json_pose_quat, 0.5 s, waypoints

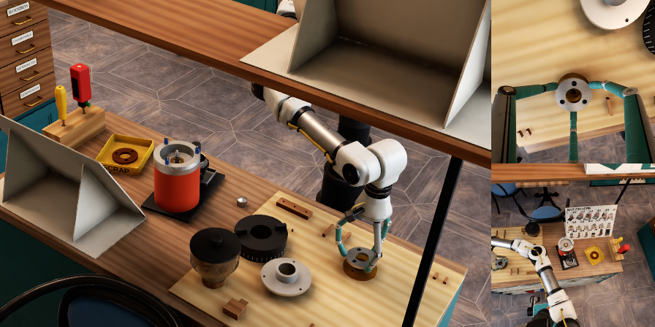R 477 260 885, 0 0 -100, -73 -68 0, 70, tips 0 -40 195, 36 21 199, -36 22 199. Base. Camera 1653 625 1991, -70 -42 -58, -55 83 6
{"arm": {"position": [0.477, 0.260, 0.885], "rotation": [0.001, -0.917, 0.400, -0.001], "gripper": 0.070, "thumb": [0.000, -0.040, 0.195], "index": [0.036, 0.021, 0.199], "middle": [-0.036, 0.022, 0.199]}, "base": [0.000, 0.000, 0.000]}

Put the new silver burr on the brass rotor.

{"arm": {"position": [0.478, 0.259, 0.881], "rotation": [0.001, -0.915, 0.404, 0.000], "gripper": 0.055, "thumb": [0.000, -0.031, 0.194], "index": [0.022, 0.013, 0.196], "middle": [-0.023, 0.013, 0.196]}}
